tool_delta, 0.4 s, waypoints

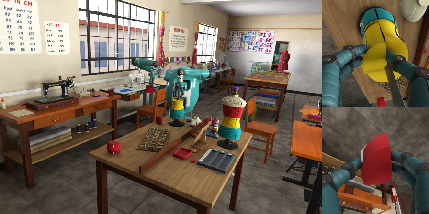R -92 418 2251, -21 98 -4, 15 -1 -99, 44, tips 0 -31 145, 12 29 146, -12 32 146. L 186 464 1987, -4 98 -20, 72 -11 -68, 31, tips 0 24 145, 12 -20 145, -12 -26 147. Base. Camera 1492, 1 27 96, 100 -5 0

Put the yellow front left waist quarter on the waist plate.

R500500500500500500485t500516496i500488497m500485496 L500500500500500500501t500501500i500498500m500499500 B500500500
